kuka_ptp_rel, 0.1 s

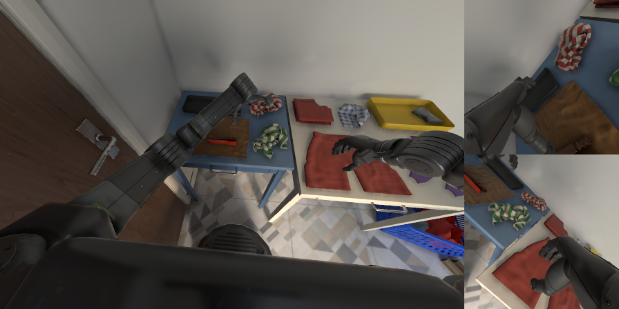R joints 56 89 -66 129 58 -50 41, 385 -340 923, 0 0 -100, 98 17 0, 50, tips 15 14 124, 21 79 125, 4 79 125, -13 79 122, -27 82 110. L joints 59 0 -48 64 6 -86 35, 629 44 887, 0 26 -97, -100 0 0, 96, tips 15 36 106, 21 -130 107, 4 -130 108, -13 -130 104, -31 -125 83. Torso joints 299. Base. Head 5 55. Camera 82 4 1377, 54 5 -84, 9 -100 -1

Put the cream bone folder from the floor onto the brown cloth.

R: PTP_REL {A1 -0.01, A2 0.13, A3 -0.01, A4 0.14, A5 -0.04, A6 0.05, A7 0.07}
L: PTP_REL {A1 -0.06, A2 0.06, A3 -0.01, A4 0.25, A5 -0.02, A6 -0.14, A7 0.03}
SET_base({forward 25.9, left 0.0, turn_left 0.03})
